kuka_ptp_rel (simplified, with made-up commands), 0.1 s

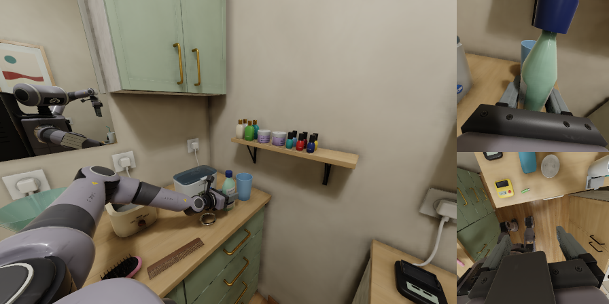R joints 154 41 -123 95 -45 101 -136, 376 -251 352, 0 0 -100, 0 -100 0, 94. L joints 89 75 -122 94 -45 -27 -40, 582 469 70, 97 0 -23, 0 -100 0, 48. Torso joints 326. Head 43 18. Camera 127 64 474, 70 65 -31, 68 -73 0

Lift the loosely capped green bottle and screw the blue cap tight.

L: PTP_REL {A1 -0.02, A2 0.01, A3 0.05, A4 -0.02, A5 -0.06, A6 0.03, A7 0.12}
L: GRIP(42.1)
